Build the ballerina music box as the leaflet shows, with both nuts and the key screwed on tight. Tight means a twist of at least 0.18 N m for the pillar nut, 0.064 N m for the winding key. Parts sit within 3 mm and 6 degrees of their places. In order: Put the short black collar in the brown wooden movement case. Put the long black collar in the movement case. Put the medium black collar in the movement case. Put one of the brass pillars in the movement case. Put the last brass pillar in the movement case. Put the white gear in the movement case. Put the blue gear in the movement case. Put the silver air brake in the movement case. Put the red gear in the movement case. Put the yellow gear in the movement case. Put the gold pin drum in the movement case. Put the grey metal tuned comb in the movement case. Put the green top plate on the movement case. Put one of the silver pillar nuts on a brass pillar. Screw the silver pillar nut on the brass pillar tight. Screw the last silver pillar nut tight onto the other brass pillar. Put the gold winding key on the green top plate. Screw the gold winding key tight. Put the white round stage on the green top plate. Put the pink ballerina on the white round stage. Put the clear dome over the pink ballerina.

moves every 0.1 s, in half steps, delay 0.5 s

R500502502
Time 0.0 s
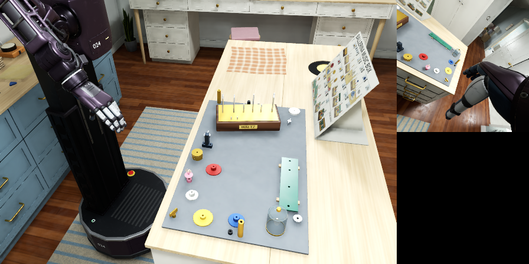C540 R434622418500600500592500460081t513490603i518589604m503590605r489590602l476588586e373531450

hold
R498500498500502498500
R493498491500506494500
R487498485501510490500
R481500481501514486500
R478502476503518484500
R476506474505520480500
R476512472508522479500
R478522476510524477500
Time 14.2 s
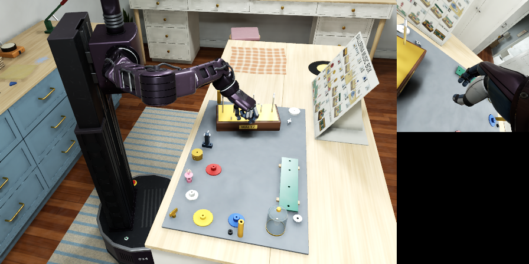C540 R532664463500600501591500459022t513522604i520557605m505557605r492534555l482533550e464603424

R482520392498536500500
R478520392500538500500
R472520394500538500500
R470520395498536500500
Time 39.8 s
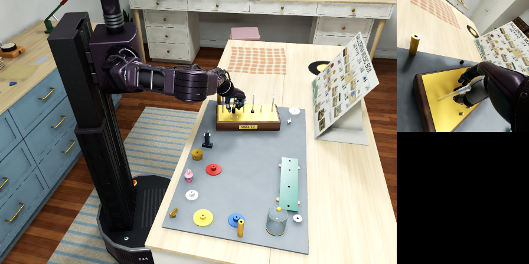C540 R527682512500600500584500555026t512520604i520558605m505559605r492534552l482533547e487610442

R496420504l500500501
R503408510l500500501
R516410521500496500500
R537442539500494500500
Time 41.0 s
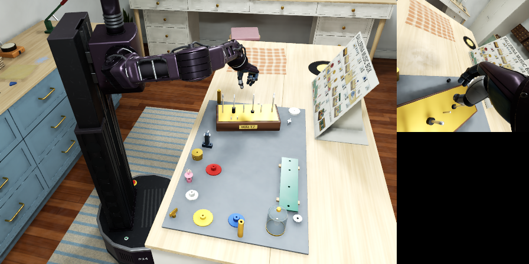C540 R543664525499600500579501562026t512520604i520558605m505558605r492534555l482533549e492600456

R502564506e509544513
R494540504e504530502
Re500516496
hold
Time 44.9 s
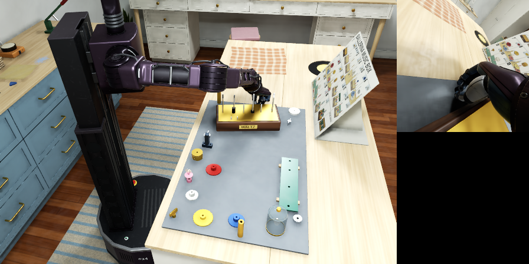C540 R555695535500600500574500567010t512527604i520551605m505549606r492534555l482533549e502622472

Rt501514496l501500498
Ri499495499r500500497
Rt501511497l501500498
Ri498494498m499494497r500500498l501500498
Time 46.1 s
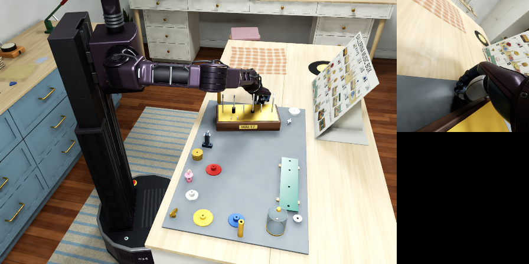C540 R555695535500600500574500567006t513529605i520548605m505547605r492534550l483533545e502622472

R481464485498536500500t500513496i499494498m499493497
R479468482500538500500t500511496m499494497r499501499l500501500
R479468480500538500500t500512496m500493497
R479468480498540500500t501514495i498493498
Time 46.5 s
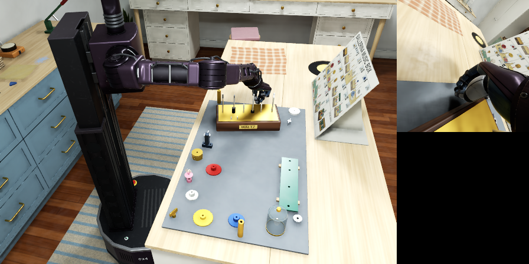C540 R554686535500600501578500563006t513529605i520548605m505547605r492534549l482533544e501614469

R479470482498540502500m500492497r500501499
R479470482500538502500i498493497m499492496
R479472480500538500500e491476491
R479474480498538500500
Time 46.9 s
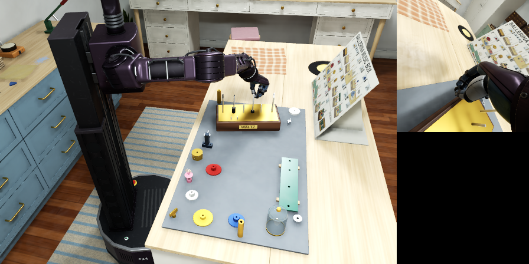C540 R551678531500600501591499541005t512530604i520548605m505547605r492535548l482535543e499609466

R477476480498538500500
R479478482500538500500
R481482483500540502500e494484498
R481484485498540502500e493470512
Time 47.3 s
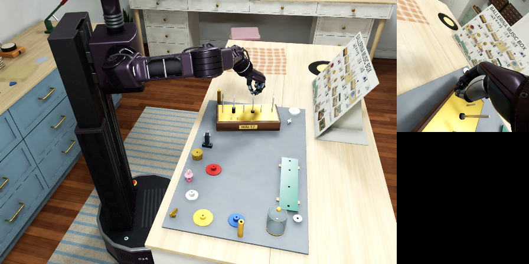C540 R548671526500600501599500514005t512530604i520548605m505546605r491536547l482535543e497603465

R481486485498538500500t500512496i499494498m500494497e489456519
R481486485498538500500t500514495i499493498m500493497e486452521
R481486483500538500500e484456521
R481488483500540500500e487464519
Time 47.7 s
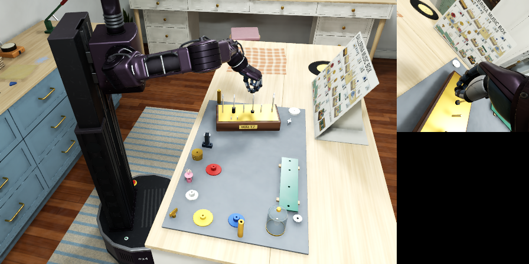C540 R544666522500600501599500486005t512530604i519548605m505546605r491536547l482535543e496599466

R481490483500540502500m500492496e487470519
R483494485498538502500e491476519
R485500487498536500500e492480523
R485522489498528500500e501498516
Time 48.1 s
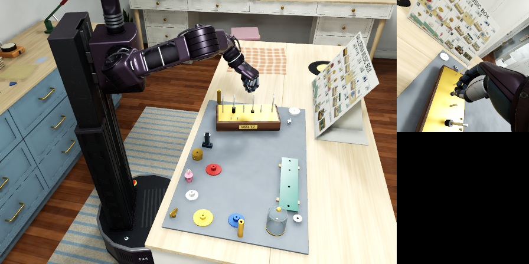C540 R541663518500600500591500459005t512530604i520548605m505547606r491536547l482535543e494589473

R487544491500518500500e512520503
R490552493e518530495
R496544498
R496526502
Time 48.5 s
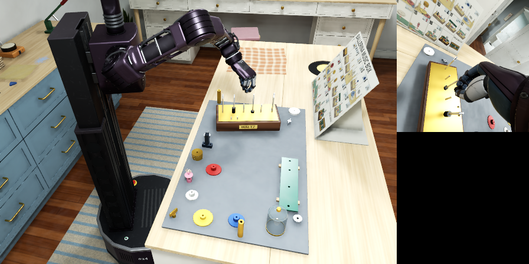C540 R538661514500600500576500435005t512530604i520548605m506547606r491536547l482535543e491582479

hold
hold
hold
hold
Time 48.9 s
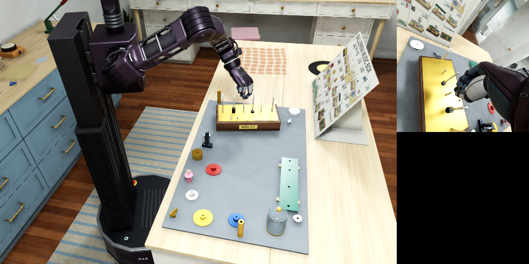C540 R536669511500600500568500427005t512530604i520548605m506547606r491536547l482535543e494586482

hold
hold
hold
R498502504
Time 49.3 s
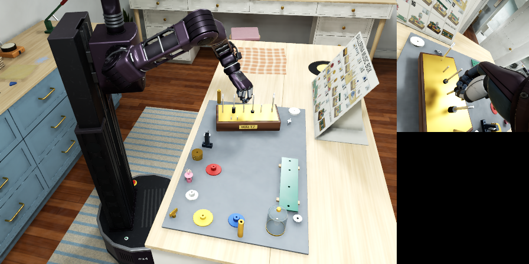C540 R536671511500600500569500427005t512530604i520548605m506547606r491536547l482535543e494586482

R498504502
R498508502
R498512502
R498512502
R498512504
R496512504
R496512504
hold
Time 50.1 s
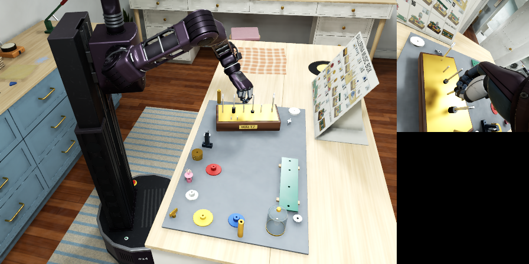C540 R536672511500600500569500427005t512530604i520548605m506547606r491536547l482535543e495587482

R498504502
hold
hold
R496504504
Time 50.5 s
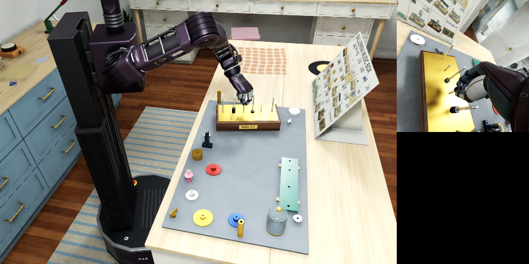C540 R536675511500600500569500427005t512530604i520548605m506547606r491536547l482535543e495589483

R496520504
R496536504
R498540504
R498536504e515542483
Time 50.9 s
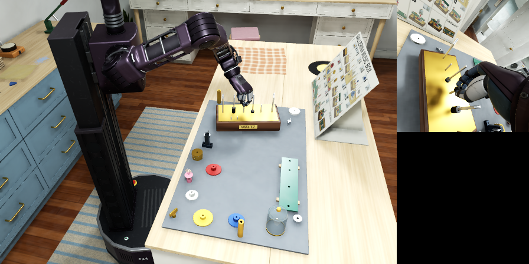C540 R536675511500600500569500427005t512530604i520548605m506547606r491536547l482535543e496589483

R498520504e510532477
Rm499491495
hold
R496502504
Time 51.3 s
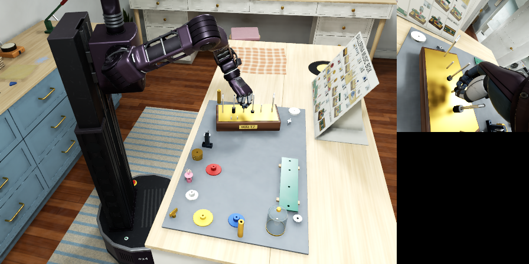C540 R536680511500600500569500427005t512530604i520548605m506547606r491536547l482535543e497593484

hold
Rt501507498i499496499m499495498
Rt501500500i500500501m500499500
Rt500498500i500502500m500502500
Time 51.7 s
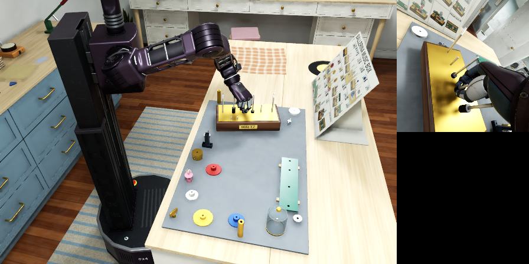C540 R536683511500600500569500427006t512530604i520548605m506547606r491536547l482535543e499596482

Rt500496500i500504500m501504500
Rt500490500i500510499m500512499r500500501l500500501
R498500502i500511499m500513499r500497503l500499503
Rt500495500i500507500m499508500r500498505l500499502
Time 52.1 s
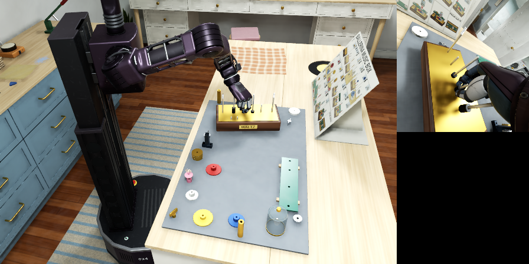C540 R536683512500600500569500427006t512529604i520549606m505547606r491536547l482535543e499596482

Ri500502500m500502500r500499503l501499504
Ri500499500m500499500r500500502l500500503
Rr500500502
hold
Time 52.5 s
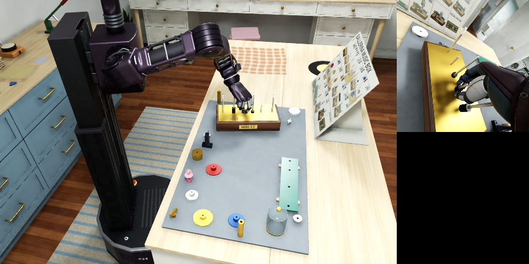C540 R536684512500600500569500427021t512522605i520556606m506556605r492536548l482535544e499596482

Rr500500502l500500501
R498490502r500500502
R498472502
R496446502r500500501l501499501
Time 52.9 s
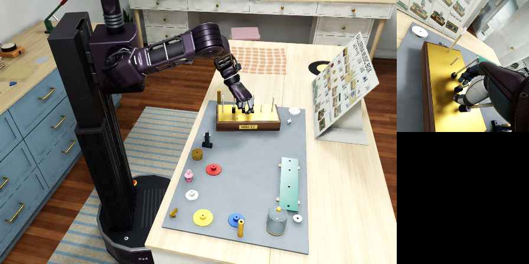C540 R536683512500600500569500427028t512519605i520559605m506560605r492534552l482534548e499596482

R496422504r500500501e476454476
R493418485e466438475
R491430455e459442453
R489458427e463468425
R487488407e471500400
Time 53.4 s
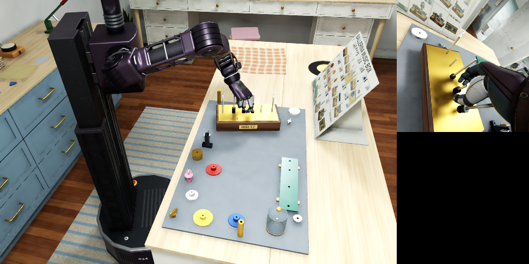C540 R536679511500600500569500427028t512519605i520559605m506560605r492534555l481534549e497593481

R486508397500498500500
R486514395
R486514397
R484512398498500500500e456536396
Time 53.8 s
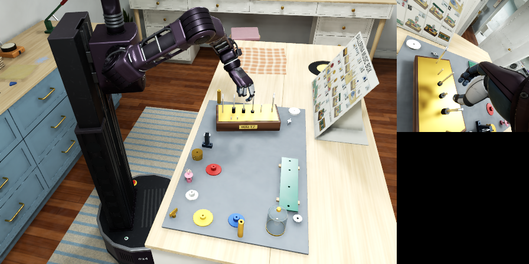C540 R535664505500600500569500427028t512519605i520559605m506560605r492534555l482533550e489581473

R484512398498498500500e448552392
R484512398e440564393
R484514396e433570401
R486514397e430572413
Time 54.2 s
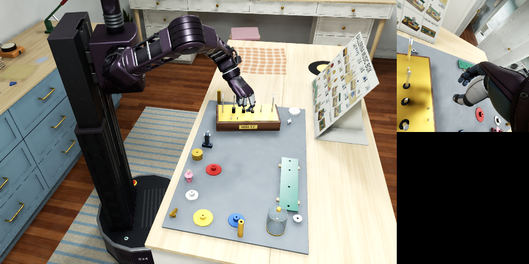C540 R533665483500600501569501428028t512519605i520559605m506560605r492534555l482533550e482583453

R486514397498498500500e427574424
R486512397e425582434
R484512398e426586446
R484514396500500500500e433580461
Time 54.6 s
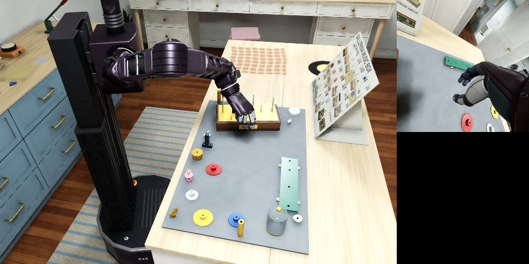C540 R530667462500600501570500429028t512519605i520559605m506560605r492534555l482533550e469594431

R484514396e440568471
R486512399498498500500e451548482
R484512398e463532489
R484512396
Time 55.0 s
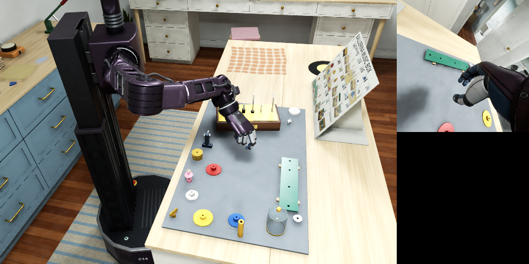C540 R528669440500600500571500430028t512519605i520559605m506560605r492534555l482533550e453611417

R484512398500498500500
R484512398
R485510403
R486510413
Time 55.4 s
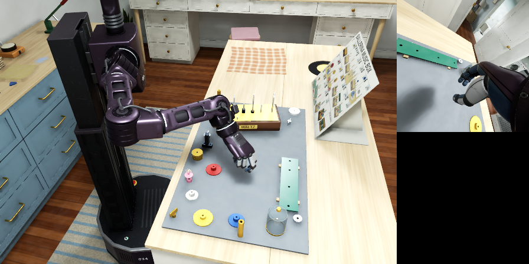C540 R525672417500600500572500430028t512519605i520559605m506560605r492534555l482533550e440623413

R487508431498498498500
R490504451
R492502473
hold
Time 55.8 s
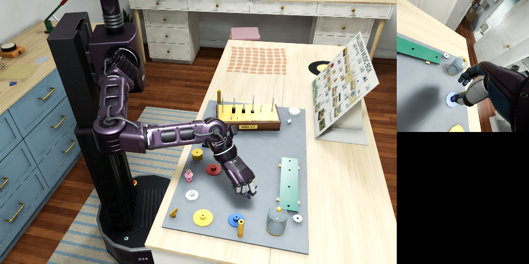C540 R522675395499600501572501431028t512519605i520559605m506560605r492534555l482533550e435627412

hold
hold
hold
hold
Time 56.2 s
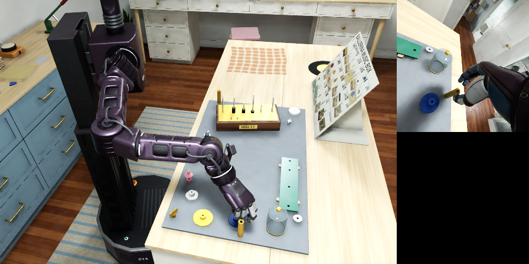C540 R521676381500600501573500432028t512519605i520559605m506560605r492534555l482533550e434627412

hold
hold
hold
hold
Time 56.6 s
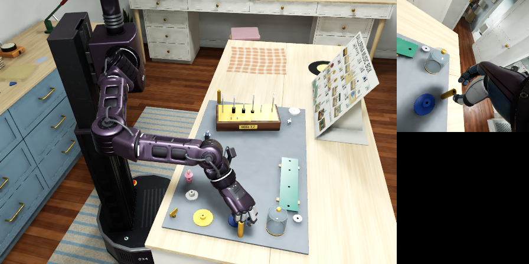C540 R521676380500600500573500432028t512519605i520559605m506560605r492534555l482533550e434627412

R493516508
R493532508
R493542508
R494544506
R494546506
R493544508
R493538508
R493530508
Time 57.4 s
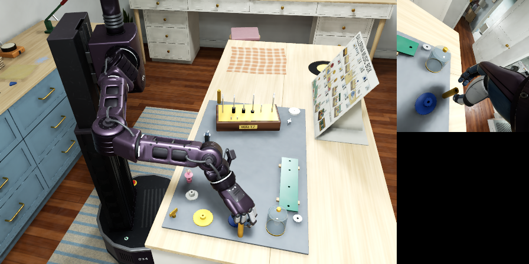C540 R521680380500600500573500432028t512519605i520559605m506560605r492534555l482533550e435627412

hold
R493506508
hold
hold
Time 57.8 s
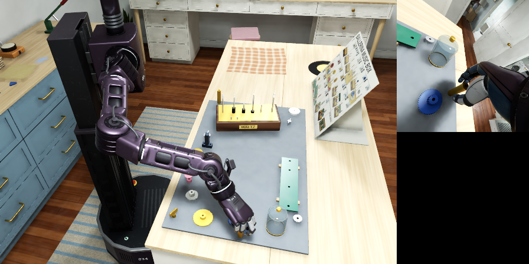C540 R521689380500600500573500432028t512519605i520559605m506560605r492534555l482533550e437626412

hold
hold
hold
R493498508
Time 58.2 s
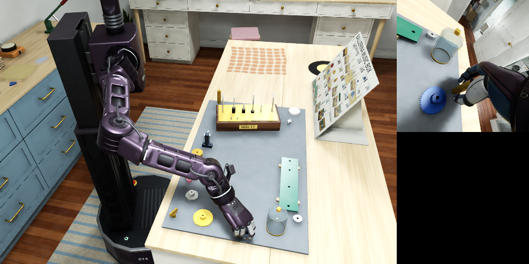C540 R521693380500600500573500432028t512519605i520559605m506560605r492534555l482533550e438626412

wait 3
R491500509502500502500t500505500i500495500m500495500
hold
Rt500505500i500495500m500495500
Rt500505500i500495500m500495500
Rt500505500i500495500m500495500
